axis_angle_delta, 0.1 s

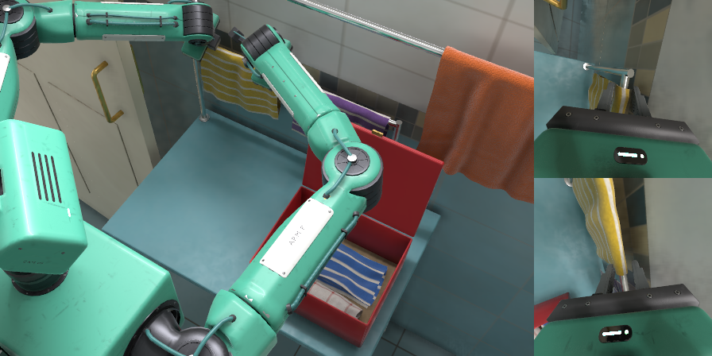R 782 49 304, 49 13 -86, 87 2 50, 32. L 778 266 299, 46 34 -82, 86 3 50, 32. Base. Camera -87 -480 1328, 48 31 -82, 53 -85 -1

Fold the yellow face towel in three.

right position: 0.1 0.0 -0.1; rotation: 0.34 -0.93 -0.13 0.1
left position: 0.0 0.0 -0.2
base: 0.0 0.0 0.0
